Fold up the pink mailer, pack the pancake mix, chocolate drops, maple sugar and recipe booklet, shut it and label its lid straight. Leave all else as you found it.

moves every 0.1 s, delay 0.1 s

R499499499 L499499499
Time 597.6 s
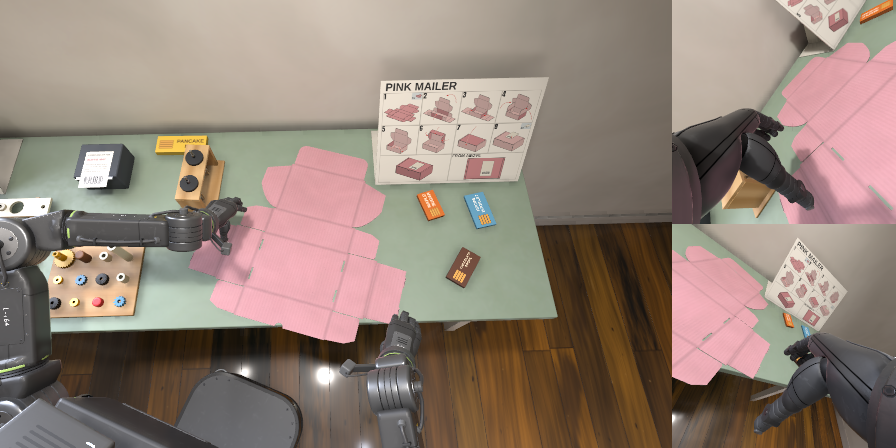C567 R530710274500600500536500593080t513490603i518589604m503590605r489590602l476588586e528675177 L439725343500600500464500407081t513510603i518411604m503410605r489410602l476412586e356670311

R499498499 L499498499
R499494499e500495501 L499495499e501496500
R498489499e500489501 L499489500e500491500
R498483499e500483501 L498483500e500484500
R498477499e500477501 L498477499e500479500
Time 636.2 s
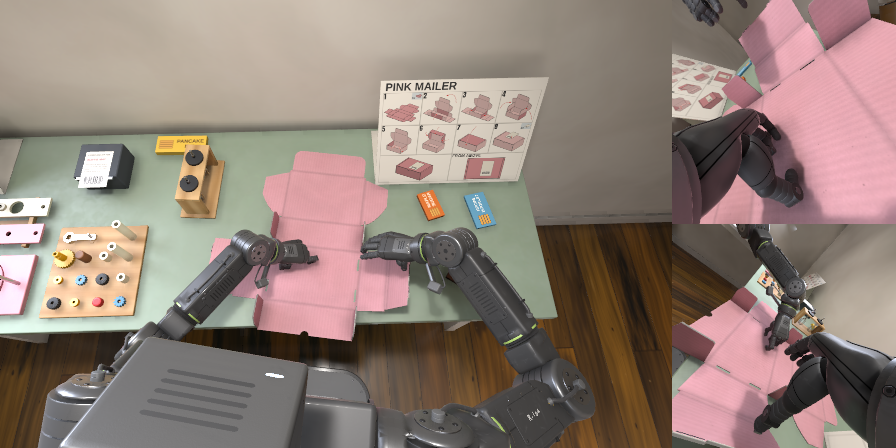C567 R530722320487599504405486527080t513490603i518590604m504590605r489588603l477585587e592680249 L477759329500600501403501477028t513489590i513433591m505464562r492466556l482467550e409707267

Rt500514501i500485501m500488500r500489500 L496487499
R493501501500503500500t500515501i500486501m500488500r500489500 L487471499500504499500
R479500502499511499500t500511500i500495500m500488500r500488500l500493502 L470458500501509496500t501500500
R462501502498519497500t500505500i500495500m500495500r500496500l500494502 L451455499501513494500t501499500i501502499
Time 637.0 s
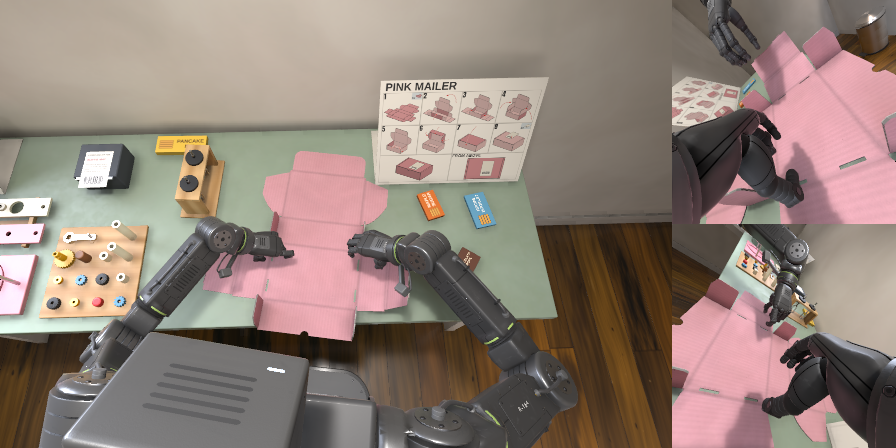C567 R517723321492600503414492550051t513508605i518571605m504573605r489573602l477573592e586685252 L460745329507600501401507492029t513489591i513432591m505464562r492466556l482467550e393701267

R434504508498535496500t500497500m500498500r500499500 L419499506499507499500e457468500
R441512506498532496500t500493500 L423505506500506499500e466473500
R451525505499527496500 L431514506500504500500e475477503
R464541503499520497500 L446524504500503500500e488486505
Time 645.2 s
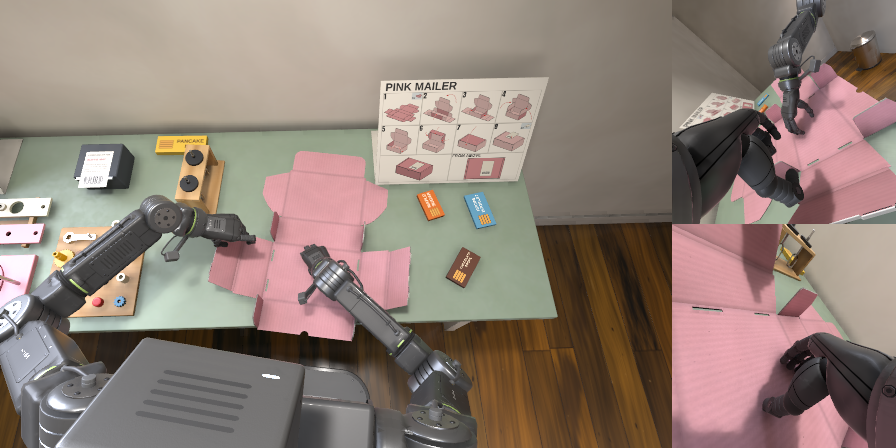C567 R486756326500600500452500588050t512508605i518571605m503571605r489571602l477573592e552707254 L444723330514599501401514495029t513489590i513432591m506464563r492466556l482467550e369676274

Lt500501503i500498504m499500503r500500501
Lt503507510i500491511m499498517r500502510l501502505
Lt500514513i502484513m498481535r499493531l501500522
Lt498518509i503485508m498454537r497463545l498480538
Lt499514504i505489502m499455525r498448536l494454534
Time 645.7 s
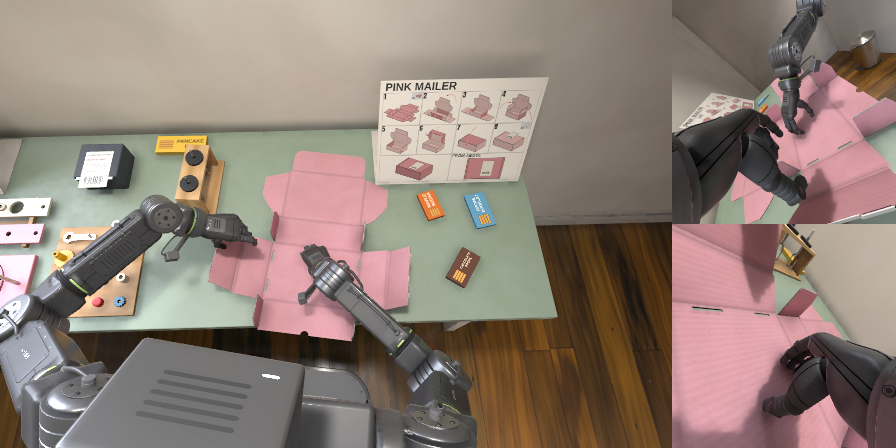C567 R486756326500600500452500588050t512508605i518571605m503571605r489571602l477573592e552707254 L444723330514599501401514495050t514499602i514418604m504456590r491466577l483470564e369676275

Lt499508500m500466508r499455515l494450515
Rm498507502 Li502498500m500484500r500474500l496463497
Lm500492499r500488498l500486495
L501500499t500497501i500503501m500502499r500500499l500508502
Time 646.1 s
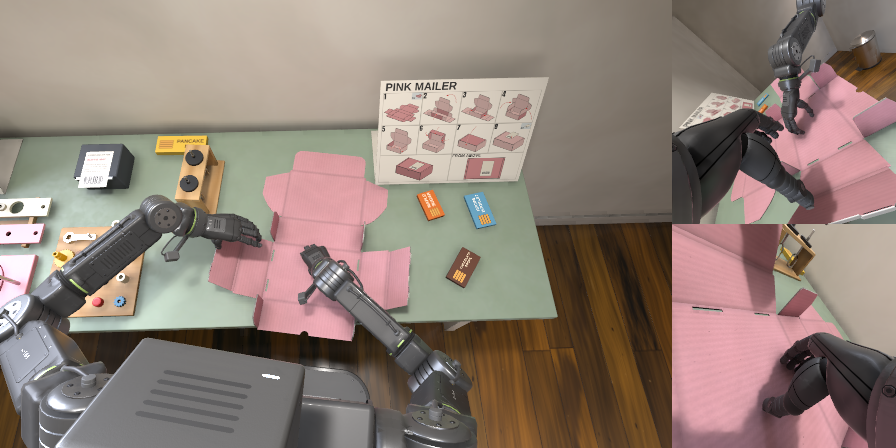C567 R486756326500600500452500588050t512508605i518570605m503571605r489571602l477573592e552707254 L444722330514599501401514495081t513510603i518411604m503413606r489414603l476417588e369676275

Rt506503500 L504500491500501501500t500491501i500508501m500510500r500509499l500509504
Rm499507502 L507500481500502502500t500489501i500511501m500512500r500511500l500505503
L511500470500504504500t500488500i500512500m500512500r500511500l500505501
L513500463500505505500t500489500i500511500m500512500r500512500l501510501
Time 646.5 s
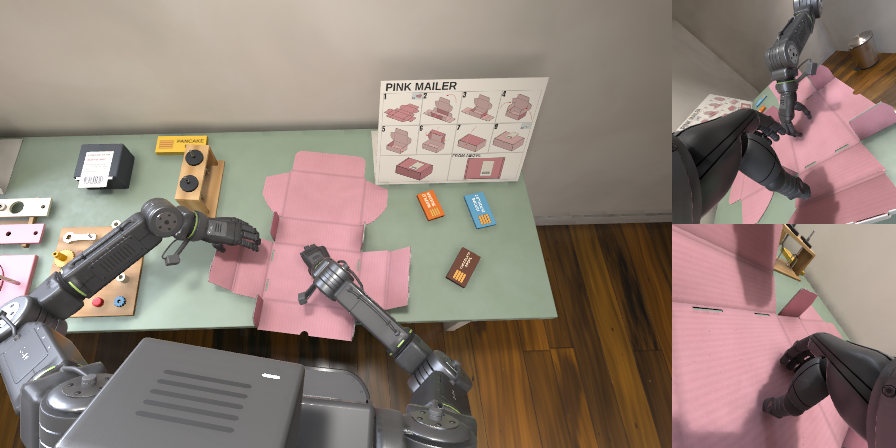C567 R486756326500600501452500588050t512508604i518570605m503571605r489571602l477573592e552707254 L445722327513599501401513497067t513501605i518421606m503422605r489421602l476423591e369675274

Rt506504500 L514500458500505505500t500489500i500511500m500512500r500512500l500512500
L514500456499505506500t500488500i500512500m500512500r500512500
L515500455499505506500t500489500i500510500m500505500r500505500l500500499
L515501457499505506500t500497500i500505500m500505500r500505500l500502500
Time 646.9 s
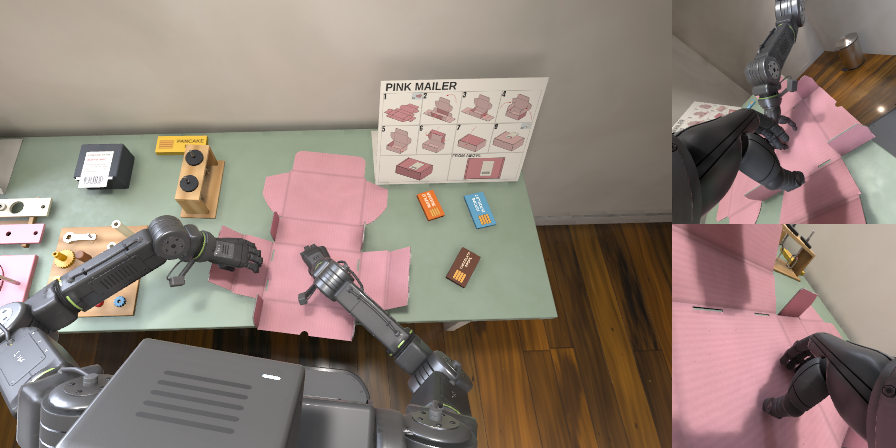C567 R486756326500600501452499588050t512508604i518570605m503571605r489571602l477573592e552707254 L449722314507600501400507502039t513487605i518435605m503436605r489436602l477436592e366674271

L514504460500505505500t500497500i500503500m500502500r500502500l500502500
Rt506504501 L512510466500504504500t500497500i500503500
L509520476t501487497i500508498m500504499
L506529485499502502500t500499500i500500499m500501500
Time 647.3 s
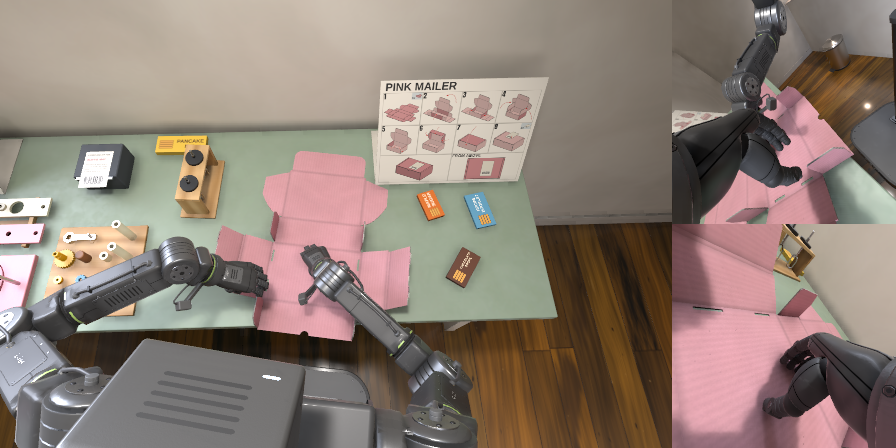C567 R486756325500600501452499588050t512508604i518570605m503571605r489571602l477573592e552707254 L453725300501600501400501507027t513480604i518442605m503440605r489439602l477437592e366676268

L503532493i500498500
L501531498
L501531500m500499500
L500532501
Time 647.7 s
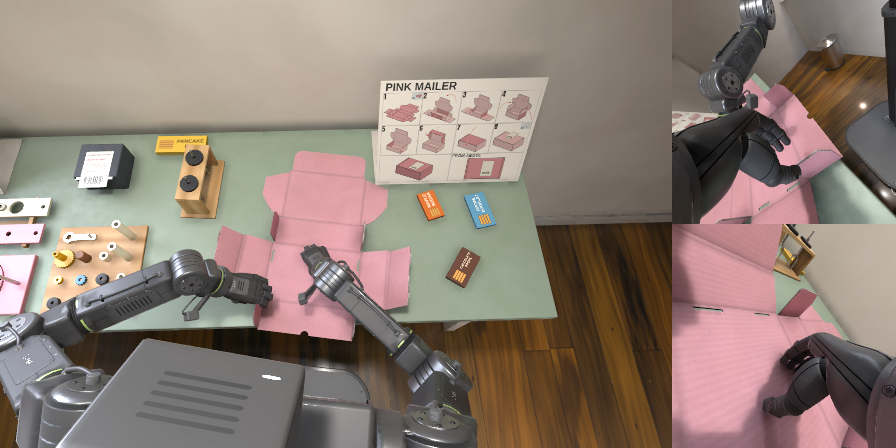C567 R486756326500600501452500588050t512508604i518570605m503571605r489571602l477573592e552707254 L454733298500600500400500508029t513482605i518440605m503440605r489439602l477437592e368679267

L500530501
L501525501
L500516501
hold
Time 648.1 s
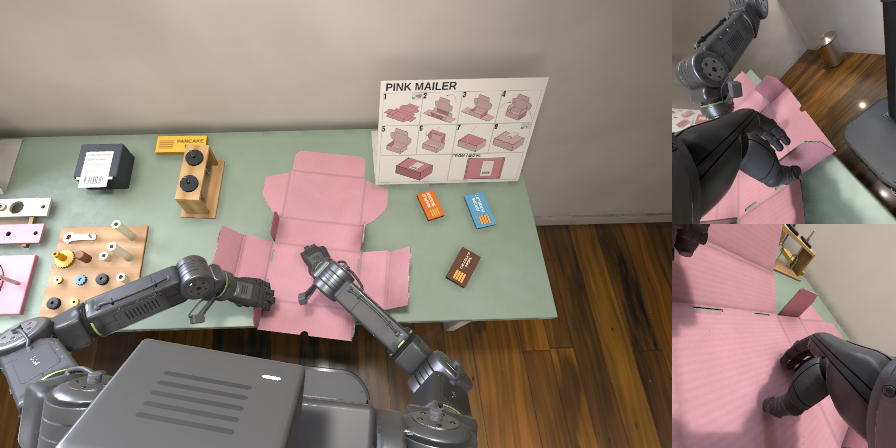C567 R486756326500600501452500588050t512508604i518570605m503571605r489571602l477573592e552707254 L454742298500600500400500508030t513482605i518440605m503440605r489439602l477437592e369682266

Rt507503500
hold
L501501501
Rt507503501
Lt500496500i500502500m500502500r500503500l500503500
Lt500494500i500504500m500505500r500505500l500505500
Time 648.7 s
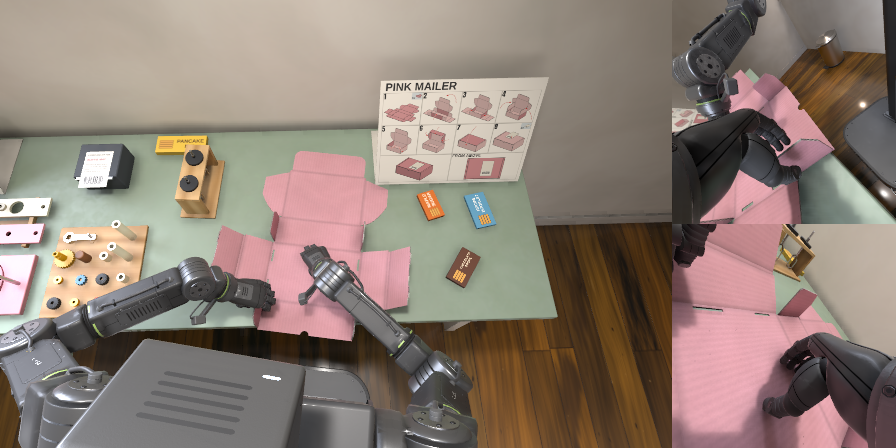C567 R486756326500600501452499588050t513508604i518570605m503571605r489571602l477573592e552707254 L454743298500600500400500508030t513482605i518440605m503440605r489439602l477437592e370683266

Li500504500r500505500l500505500
Lt500495500i500504500m500505500r500505500l500505500
Lt500496500i500504500m500505500r500505500l500505500
Rt507502500 Lt500495500i500504500m500505500r500505500l500505500
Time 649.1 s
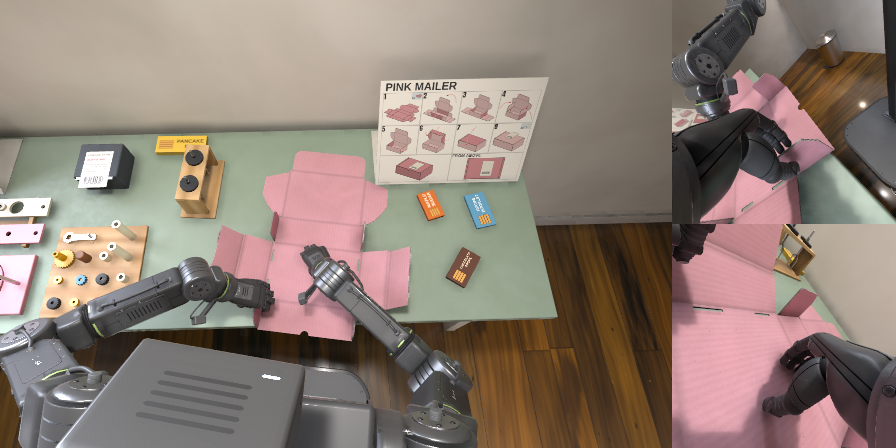C567 R486756326500600500452500588049t513508605i518570605m503571605r489571602l477573592e552707254 L454743298500600500400500508019t513476605i518444605m503445605r489444602l477443592e370683266

Lt500495500i500504500m500505500r500505500l500505500
Lt500495500i500504500m500505500r500505500l500505500
Lt500495500i500504500m500505500r500506500l500505500
Lt500495500i500505500m500505500r500506500l501505500
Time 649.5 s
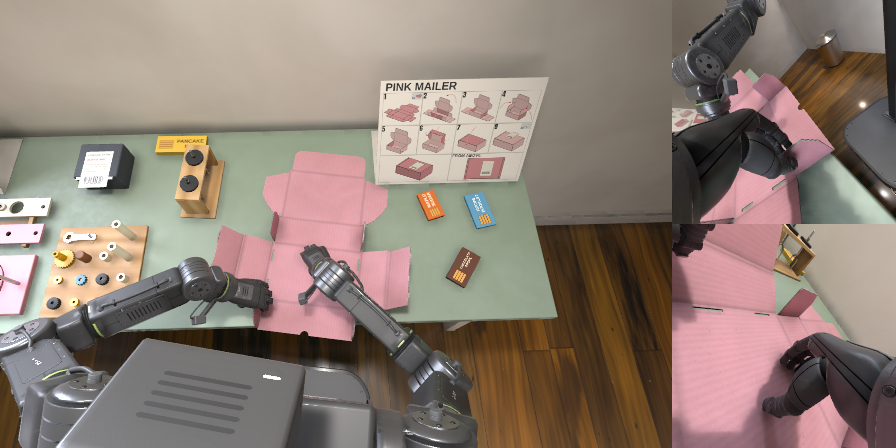C567 R486756326500600501452499588050t513508604i518570605m503571605r489571602l477573592e552707254 L454743298500600500400500508007t513470605i518449605m503452605r489451602l476450592e370683266

Lt500494500i500505500m500505500r500506500l501505500
Lt500499500i500505500m500505500r500501499
Lt500499499i500505500m500500499
Lt500491497i500502499m500502499r500502499l500504500
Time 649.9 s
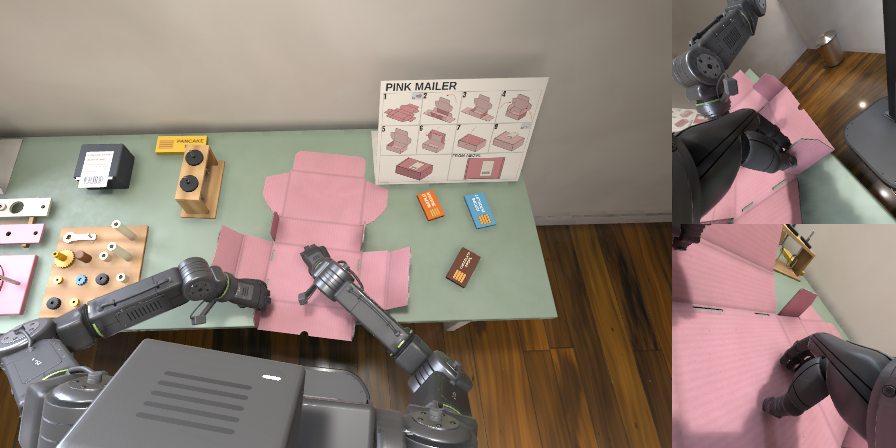C567 R486756326500600501452499588050t513508604i518570605m503571605r489571602l477573592e552707254 L454743298500600500400500508001t513468606i518454605m503455606r489455603l477455592e370683266

Lt501482494i499504497m501503498r500502499
Lt502476491i499508496m501506498r501502499
Lt503476490i499510496m501507497r501504498
L501499504t503478490m500508496
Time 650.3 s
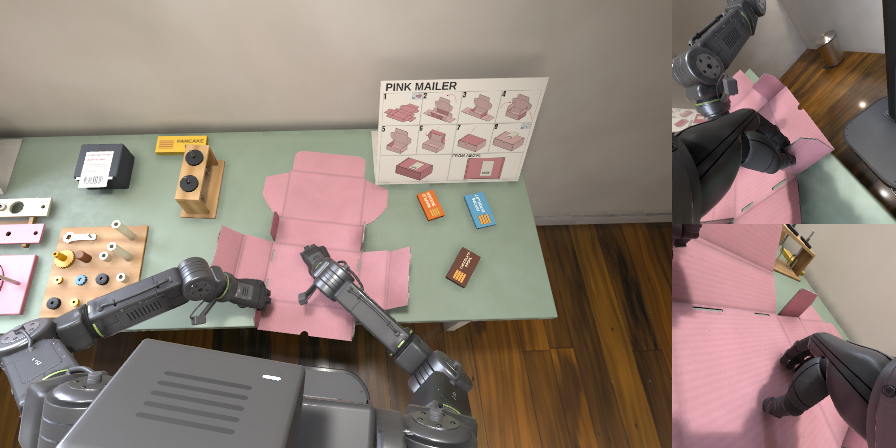C567 R486756326500600501452499588050t513508604i518570605m503571605r489571602l477573592e552707254 L454743298500600500400500508000t513465605i517455605m504454606r489454602l477459592e370683266

Rt507502501 L501498507i499510495
L501497511
L502496514
Rm499506502 L503496518
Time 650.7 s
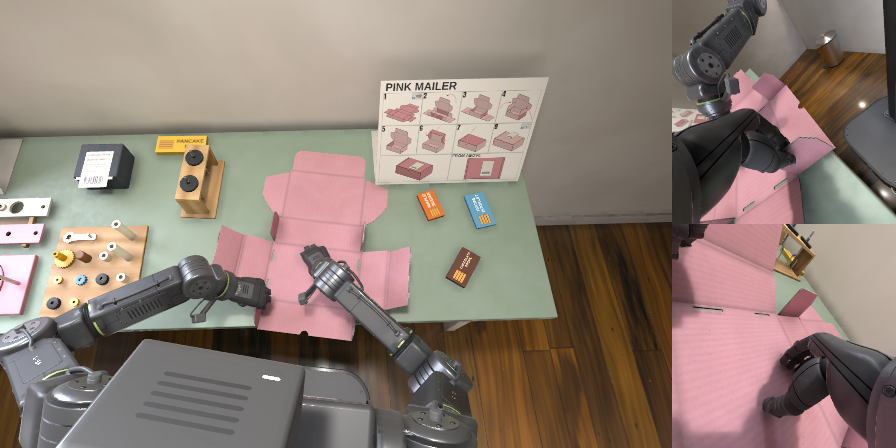C567 R486756326500600501452499588050t513508605i518570605m503571605r489571602l477573592e552707254 L454743299500600500400500508000t513465605i517455605m503455606r489454602l477459592e370683266

L503497522
L503499525
L503501528
Rt507501500 L504505530t500479491i500509497
